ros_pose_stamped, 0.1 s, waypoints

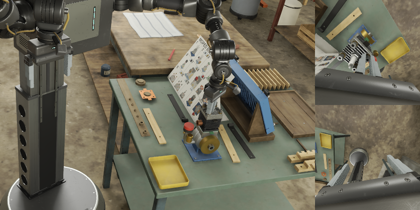R 477 -352 1391, 0 0 -100, 0 -100 0, 110. L 582 370 1048, 0 0 -100, 15 -99 0, 12. Base. Camera 1392 -956 2086, -52 63 -57, 69 71 15
right_pose: {position: {x: 0.4772, y: -0.3520, z: 1.3908}, orientation: {x: -1.000, y: 0.000, z: 0.000, w: 0.000}}
right_gripper: {position: 0.1100}
left_pose: {position: {x: 0.5818, y: 0.3703, z: 1.0477}, orientation: {x: 0.997, y: 0.076, z: 0.002, w: 0.001}}
left_gripper: {position: 0.0119}
base: {forward: 0.0000, left: 0.0000, turn_left: 0.000}

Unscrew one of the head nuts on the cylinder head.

right_pose: {position: {x: 0.4773, y: -0.3523, z: 1.3906}, orientation: {x: -1.000, y: 0.000, z: 0.000, w: 0.000}}
left_pose: {position: {x: 0.5817, y: 0.3702, z: 1.0468}, orientation: {x: 0.997, y: 0.072, z: 0.001, w: 0.001}}
left_gripper: {position: 0.0209}
base: {forward: -0.0002, left: 0.0000, turn_left: 0.000}
